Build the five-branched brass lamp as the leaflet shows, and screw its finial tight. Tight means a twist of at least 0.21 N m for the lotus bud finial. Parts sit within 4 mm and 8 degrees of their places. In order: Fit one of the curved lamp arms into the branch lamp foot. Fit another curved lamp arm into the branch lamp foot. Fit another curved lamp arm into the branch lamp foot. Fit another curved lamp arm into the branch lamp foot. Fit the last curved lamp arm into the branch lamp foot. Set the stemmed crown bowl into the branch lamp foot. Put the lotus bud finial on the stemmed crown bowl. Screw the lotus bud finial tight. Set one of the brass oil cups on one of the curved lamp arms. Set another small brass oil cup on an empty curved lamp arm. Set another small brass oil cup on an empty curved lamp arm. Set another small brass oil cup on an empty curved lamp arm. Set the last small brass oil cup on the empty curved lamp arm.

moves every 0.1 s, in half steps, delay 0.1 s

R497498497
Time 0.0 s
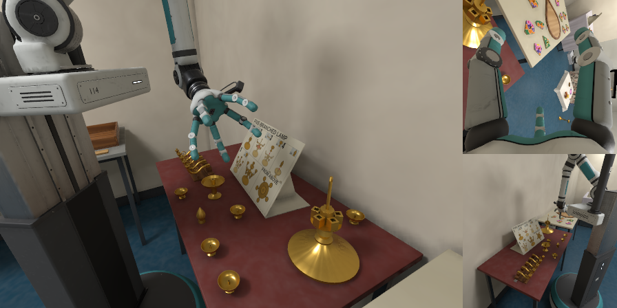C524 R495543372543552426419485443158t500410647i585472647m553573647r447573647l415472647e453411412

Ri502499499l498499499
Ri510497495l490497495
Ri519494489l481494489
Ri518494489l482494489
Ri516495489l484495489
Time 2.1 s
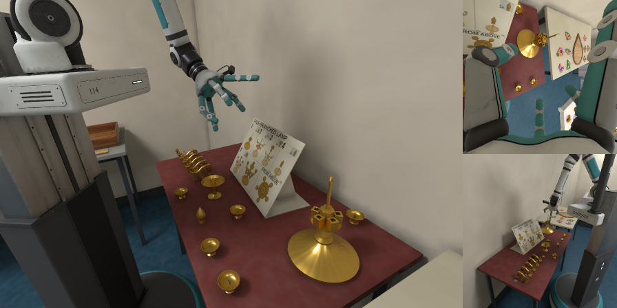C524 R496539422558567454449486415106t500434647i613463629m534547647r466547647l387463629e433402422

R461550603512466513500t500508500m493491500r507491500
R455556600512466513500t500508500m493491500r507491500
R450560594512466516500t500509500m493490500r507490500
R445564588512466516500t500510500m493490500r507490500
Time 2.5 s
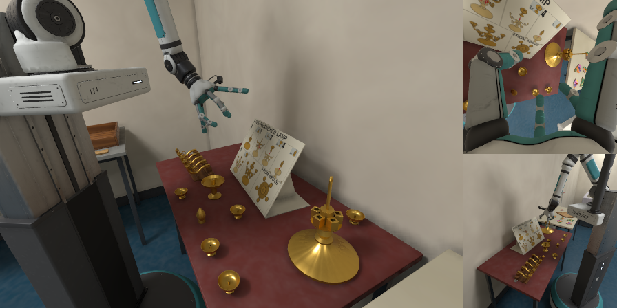C524 R488550446560576475473489404081t500445647i613463629m526537647r474537647l387463629e430406432

R441570581511466515500t500510500m493490500r507490500
R438574578511466515500t500511500m493490500r507490500
R436578572509466516500t500511499m493490499r507490499
R433580566509464516500t500511499
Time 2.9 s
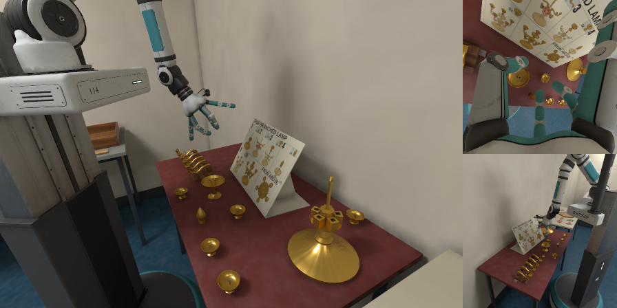C524 R475566465555583495499495400053t500458647i613463629m518525647r482525647l387463629e429413444

R430584560509464516500t500511500m496495500r504495500
R431586555508464517500t500511500m497496500r503496500
R432588550506466516500t500511500
R435588545508468515500t500502499m498497499r502497499
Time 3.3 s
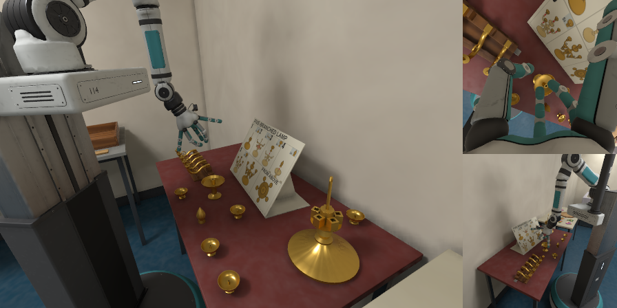C524 R460584479544589513526501403033t500472647i613463629m513518647r487518647l387463629e427426457

R440584538506472513500t500509495i498501502m493491495r506491495l502501502
R449578530505478512500t500502500i500500499m499500500r500499500l500500499
R464570522502486509500i500500499m501502501r499502501l500500499
R479562516503492506500t500499502i501500499l499500499
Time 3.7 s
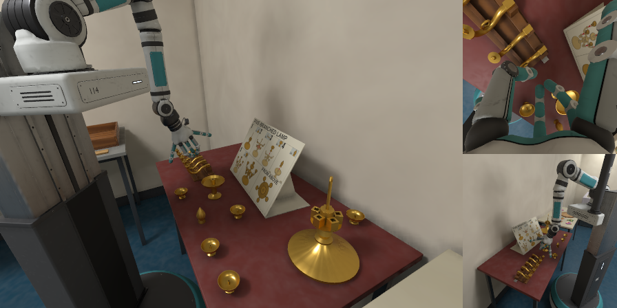C524 R448602488534591523543506410021t500478645i611464630m510514645r490514645l389464630e425442467

R492552512t500502499m499498499r501498499
R502540509t500511495i498501502m494491495r506491495l502501502
R504522504t500501501i500500501m501501501r499501501l500500501
Rt500502500i499500502m500499500r501499500l502500502
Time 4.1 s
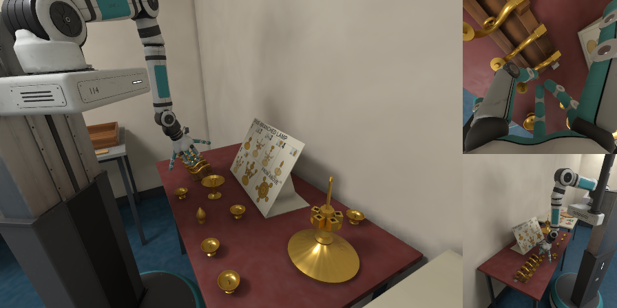C524 R447613491532592524545508411014t500483643i612464630m508512644r491511644l388464630e425453471

Rt500495503i501499499m504506503r496506503l499499499
hold
Ri501500499m502503501
Ri503499497
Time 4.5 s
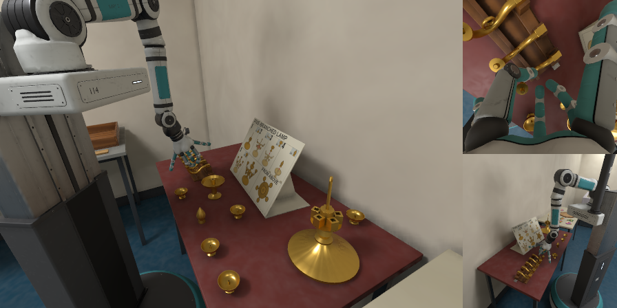C524 R447613491532592524545508411024t500479646i610464631m512516646r488516646l388463630e426454471

hold
Ri503499497
hold
R499498496
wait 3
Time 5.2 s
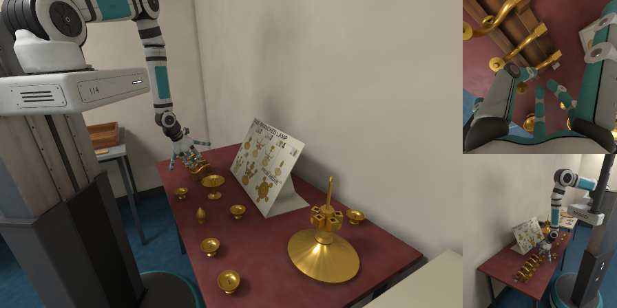C524 R447613491532592524545508411026t500479646i612464630m512517646r488517647l388463629e426454471

R504512502
R510526505
R515540508
R518546511
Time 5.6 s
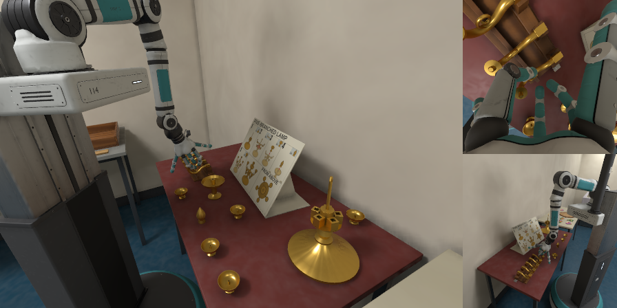C524 R448617492532592524545508411026t500479646i612464630m512517646r488517647l388463629e426457472

R515542508
R510530505
R504514502
R500504500
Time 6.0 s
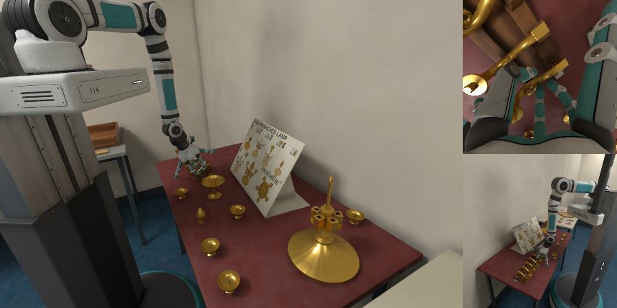C524 R451625494532592524545508411026t500479646i612464630m512517646r488517647l388463629e429466472

hold
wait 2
Rt500503500i501500499m498497500r502497500
Rt500505500m498496500r503496500
Rm497496500r503496500
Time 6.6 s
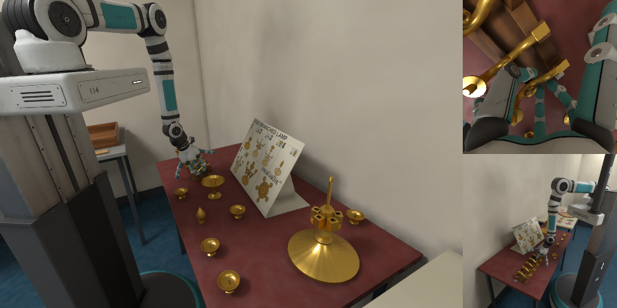C524 R451626494532592524545508411023t500480647i611464631m511516647r488516647l388463629e429467473

Rt500505500m497496500r503496500
Rt500505500m497496500r503496500
Rt500505500m497496500r503496500
Rt500500499m497496500r504495500
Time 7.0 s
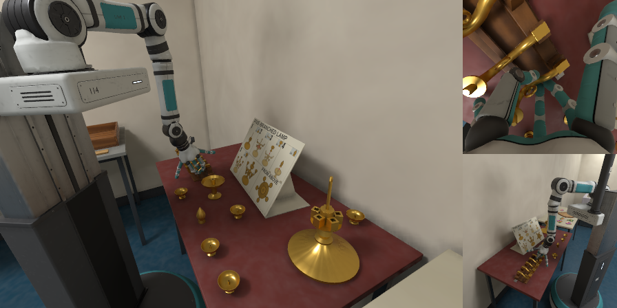C524 R451626494532592524545508411012t500486647i610464631m508511647r492512647l388463629e429466473

Rt500505497m497496497r503495497
Rt500516490i499500500m492489491r508488491l504502504
Rt500525483i497501503m488483485r512483484l506502505
Rt500527481i494502505m487482484r513481483l506502505
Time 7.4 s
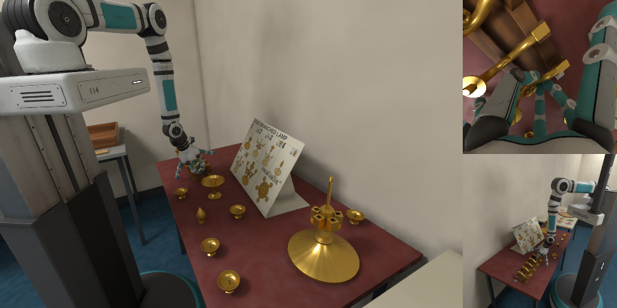C524 R451626494532592524545508411008t500487646i609465633m506509646r493509647l389464631e429467473

Ri495502504m488482485r513481484l506502505
Rt500525482i495502504l506502505
Ri495502504r512481485l506502504
Rl506502504
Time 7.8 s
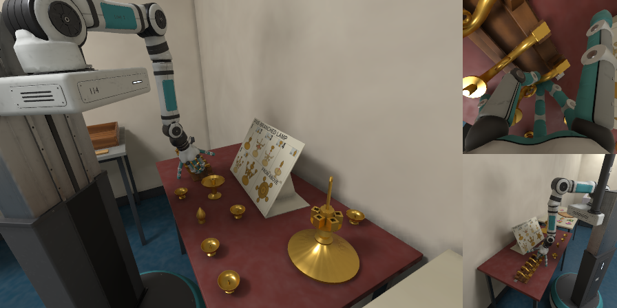C524 R451626494532592524545508411007t500488646i603467638m506509646r494509646l397466637e429467473

R500488497l506502504
R500474497m489481485l507502504
R506452500l507502504
R516428499501504499500l506502503
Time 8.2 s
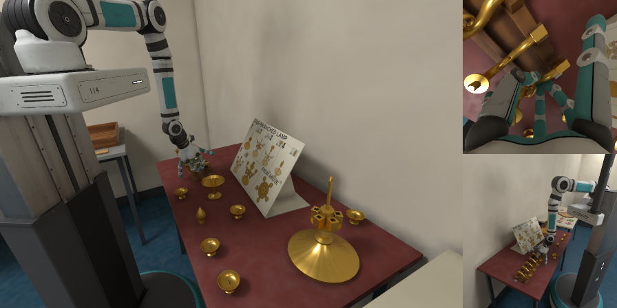C524 R451622494532592524545508411007t500488646i600468640m506509646r494509646l404469642e429464472

R538410500506508497500l505502503
R564404499510514496500
R585400499513520494500
R595400498513520494500
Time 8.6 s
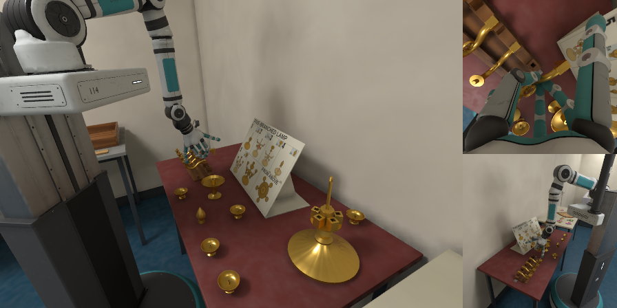C524 R462603494536589527538512408007t500488646i599468640m506509645r494509646l410471645e433448466

R596402496515520492500
R598404495515520489500
R601406492515520489500r511480484
R602406491515520489500
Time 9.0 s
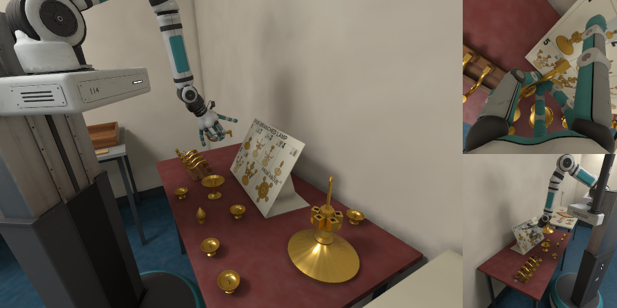C524 R484582494546584530525521405007t500488646i599468640m506509645r494509646l410471645e440432454

R601406489515520487500
R601406487515518487500
R600408482515518487500
R602410478513518485500
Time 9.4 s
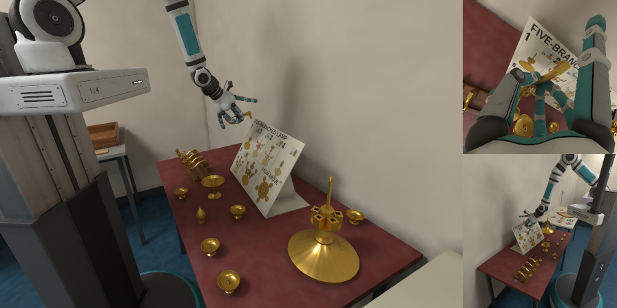C524 R507561491557576532514530405007t500488646i599468640m506509645r494509646l410471645e444421442

R600412474513520485500m490481485
R601414465513524485500
R598416457512526484500
R596420448512530484500
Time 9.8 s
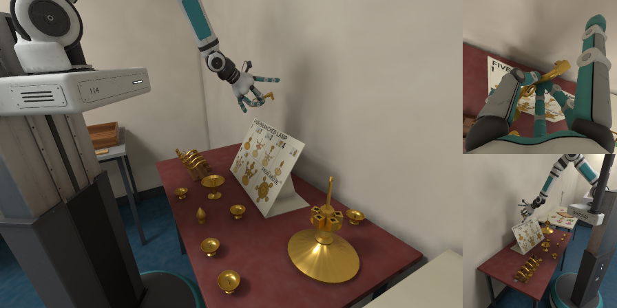C524 R531542484570566529502538408007t500488646i599468640m506509645r494509646l410471645e446415432

R594422439512534486500
R591426431512536486500
R589430422512538486500m491480486
R584436414511542488500
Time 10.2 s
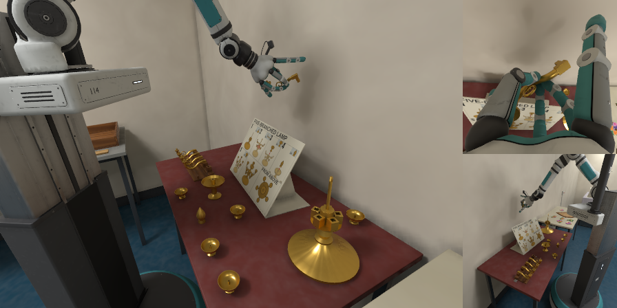C524 R552526470582556515483547413007t500488646i599468640m506509645r494509646l410471645e447412425

R580440406510544491500
R574446400510544493500
R570454393510546493500
R565462387512548495500
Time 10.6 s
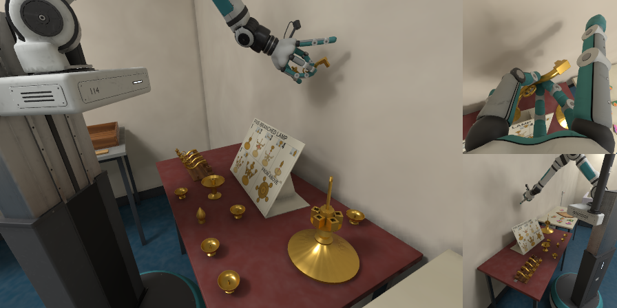C524 R570514448586550491460555427007t500488646i599468640m506509646r494509646l410471645e451411419

R560472381513550499500r510480485
R554486375514552504500
R544506373515552505500
R535526374517552509500
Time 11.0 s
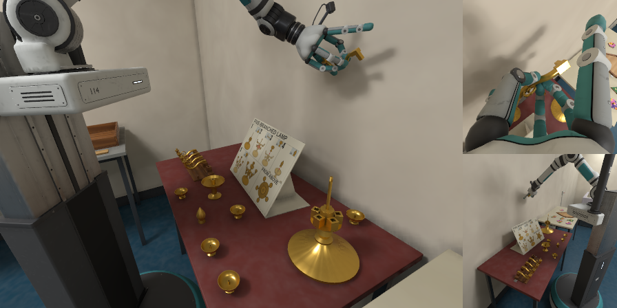C524 R583509421577553465436561453007t500488646i599468640m506509646r494509646l410471645e457414414

R523548379519550515500
R507572388522548521500
R492592405523544522500
R478604425523540525500
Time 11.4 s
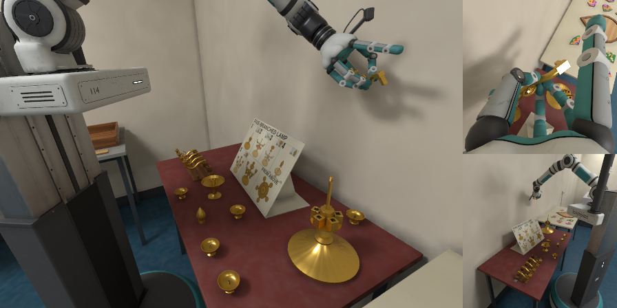C524 R586523395553568449418556490007t500488646i599468640m506509646r494509646l410471645e468424407

R466614445526534528500
R455620462527530530500
R450620478527528530500
R447622492528524528500m492479486r509479485
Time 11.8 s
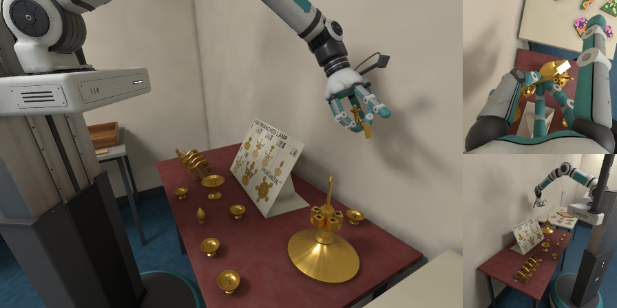C524 R578550385523586454409536522007t500488646i599468640m506509646r494509646l410471645e477438402

R450618499526520525500
R457610501522514521500
R464598502515510516500
R474584502509506510500
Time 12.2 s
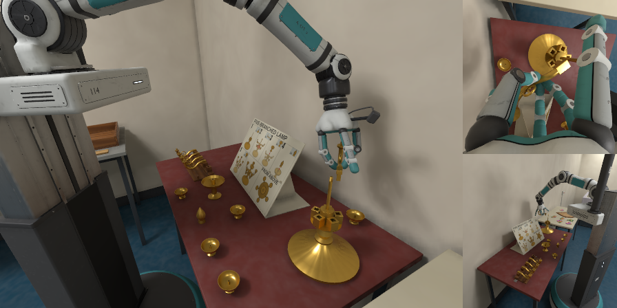C524 R568576385501595469409514539007t500488646i599468640m506509646r494509646l410471645e484454398

R483568499505504506500
R490554498503502503500
R496534498
R497514500
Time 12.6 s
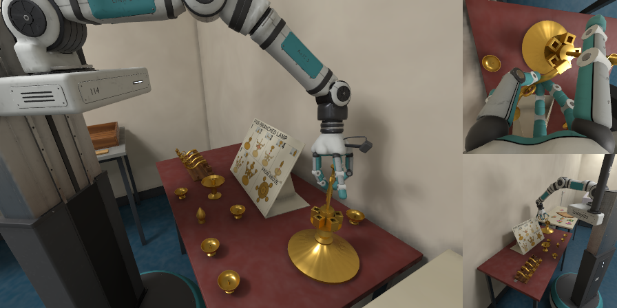C524 R565591386496596472409508542007t500488646i599468640m506509646r494509646l410471645e486467397

hold
hold
R497496497
hold
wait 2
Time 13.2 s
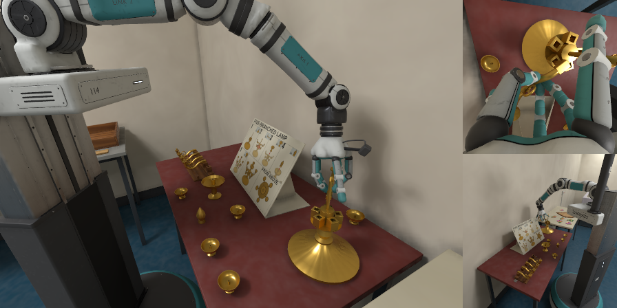C524 R565592386496596472409509541007t500488646i599468640m506509646r494509646l410471645e486469397

hold
R496496498
hold
hold
R497496500
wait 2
R499502501493496498500
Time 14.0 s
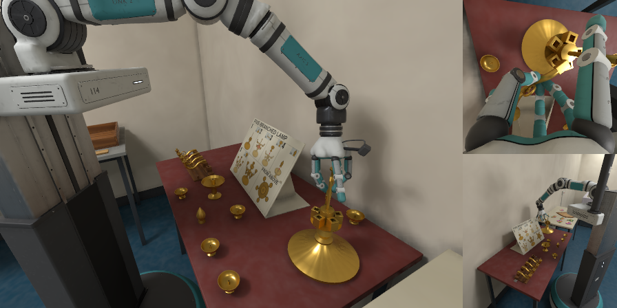C524 R565592386496596472409509541007t500488646i599468640m506509646r494509646l410471645e486469397

R497508503489492497500
R496506504490494498500m493479485r508479485
R497500500494498497500
R499502499
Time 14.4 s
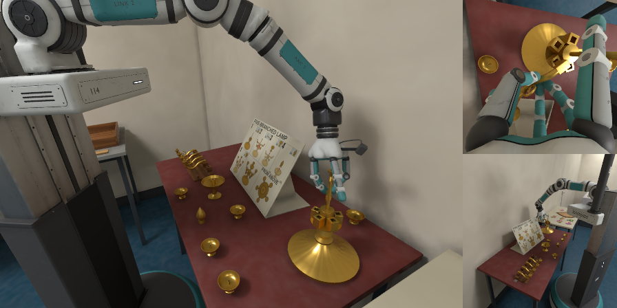C524 R565594386499594466408512537007t500488646i599468640m506509646r493509646l410471645e486470399

R499506499
R497506500
R497504500
R497502497
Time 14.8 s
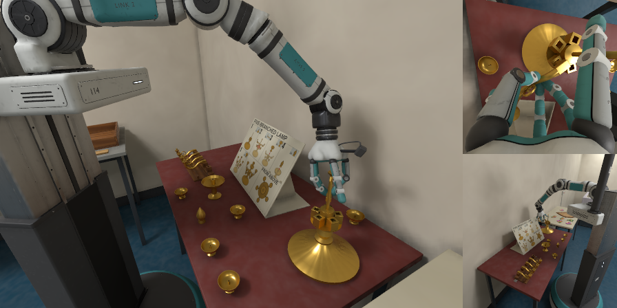C524 R565595386499594465408513537006t500488646i599468640m506509646r493509646l410471645e486471399

R496500496
R496498496
R496496496
R497500497
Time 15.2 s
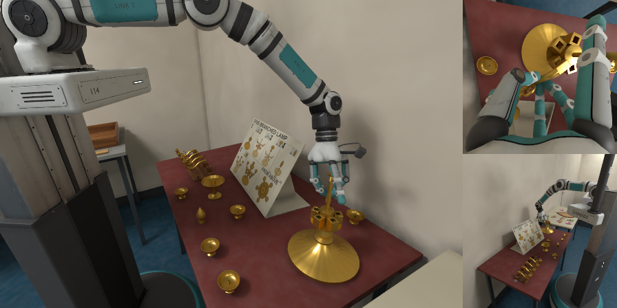C524 R564596386499594465408513537006t500488646i599468640m506509645r493509646l410471645e486472399

R499504499
hold
R497498500
hold
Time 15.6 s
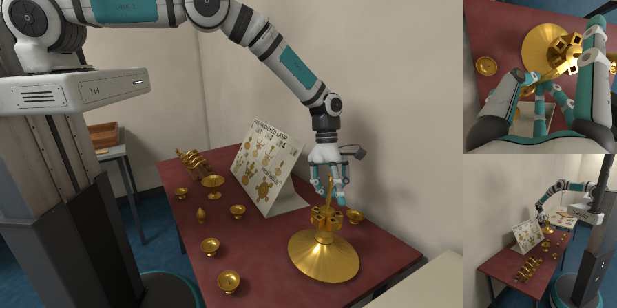C524 R564597386499594465408513537006t500488646i599468640m506509645r493509646l410471645e486473399

hold
R497500497
R497506497499500501500
R497508500
R497508500
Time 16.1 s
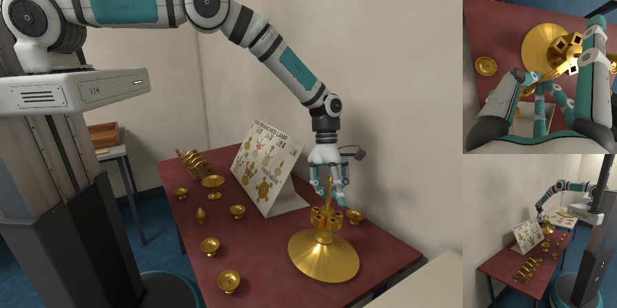C524 R564598386499594465408513537006t500488646i599468640m506509645r493509646l410471645e486474399

R497506500
R497504497500500500500m494479486r507479485
R499502499499500501500
R497500500
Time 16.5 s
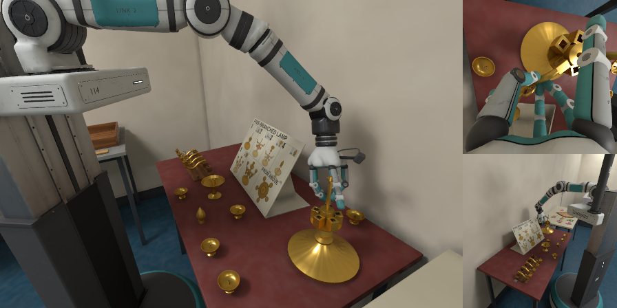C524 R564600386499593464408513537006t500488646i599468640m506508645r493508646l410471645e486476399

hold
hold
R499498499t500520487m495484490r507485490
Rt500507496m498494497r502494497
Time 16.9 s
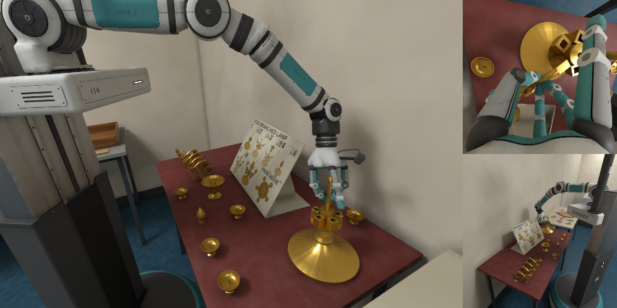C524 R564601386498593464408512537006t500488646i599468640m506508645r493508646l410471645e486478400

Rt500499500m501500500r499500500
Rr499500500
Rt500500499m501501499r499501499
Rt500500499m501501499r500501499
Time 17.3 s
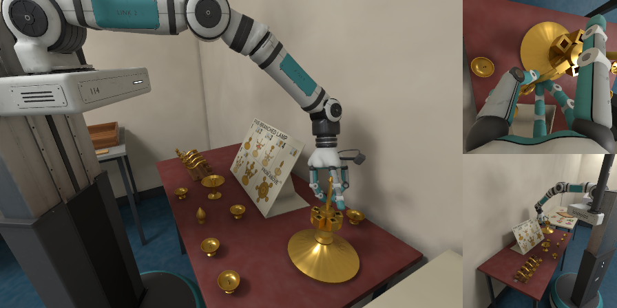C524 R564601386498593464408512537010t500485647i599468640m507510646r492510646l410471645e486478400

Rt500498499m502502499r498502499
Rt500494499i504498497m505506500r496506500l492497496
Rt500494500i506498496m504506501r496506501l487496492
Rt500496501l487496492
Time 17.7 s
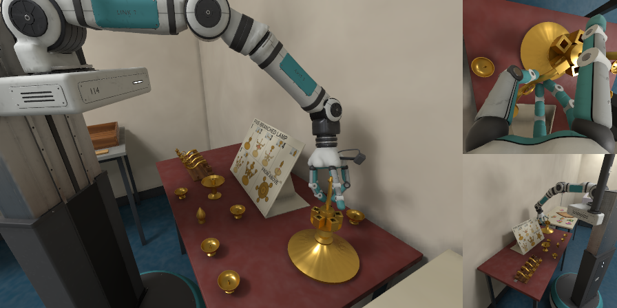C524 R565601386498593464408512537016t500483646i600468640m509512645r491512645l409470645e486478400

Ri508497493l489496492
Rl489496491
Ri506498495l491497493
Ri505499496r500501500
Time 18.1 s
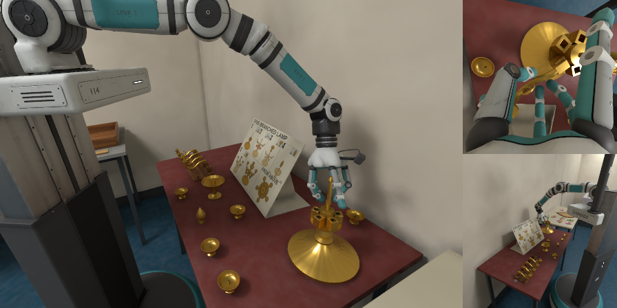C524 R565601386498593464408512537025t500479647i605466636m512516646r488516646l394465635e486478400

Rl497499497
R497494500i504499496
R497484503i503499497l498499498
R498470510i503499497l497499497
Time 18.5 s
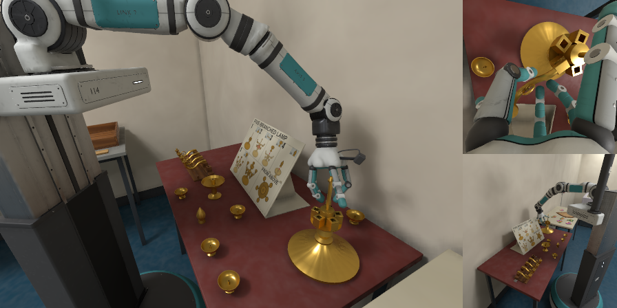C524 R564600386498593464408512537026t500479647i610465632m512516646r488517646l390464631e486478400

R499452517499498499500
R502434526500496497500
R504416537500496497500i504499496
R503402545500494497500
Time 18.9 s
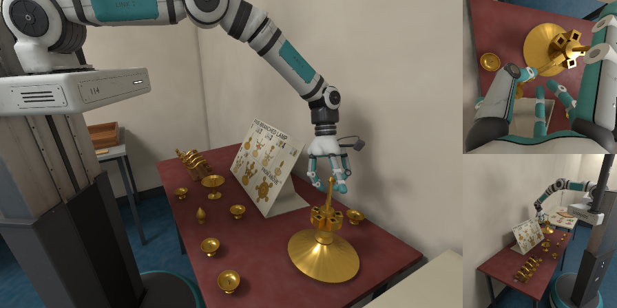C524 R565591390500593464407514535026t500479647i610464631m512516646r488517646l389464631e486468402

R499396555502490496500
R493394561503488494500
R487396566502488496500
R480398570502488496500
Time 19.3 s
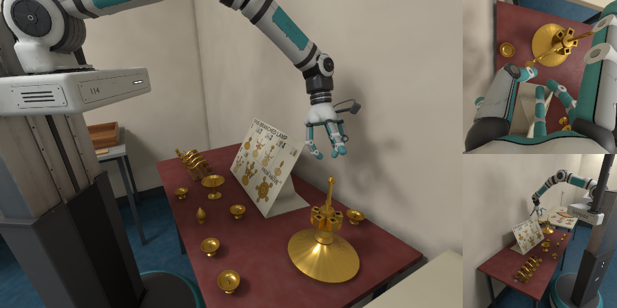C524 R566569402506593465406517529026t500479647i611464631m512516646r488517646l389464631e481450407

R471404572502488496500
R462408575500486497500
R451416577501484499500
R442422576501484499500
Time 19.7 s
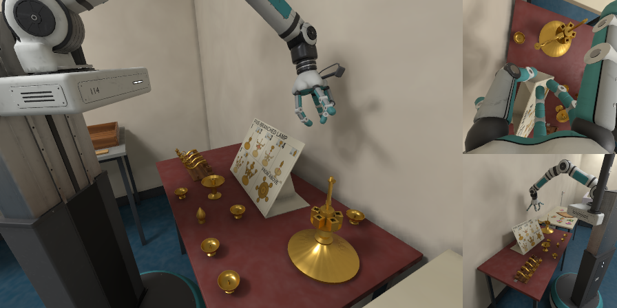C524 R560548419513593466404520519026t500479647i611464631m512516646r488517646l389464631e471432414

R431430576500482500500
R423440575497478500500
R417450578494470497500
R413458579490460492500
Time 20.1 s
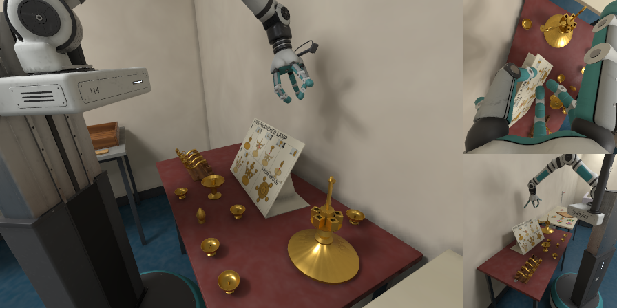C524 R546533436519593468402522505026t500479647i611464631m512516646r488517646l389464631e458418419

R410470582488450489500
R411486583486442488500
R411504583485440489500
R410520579485440492500
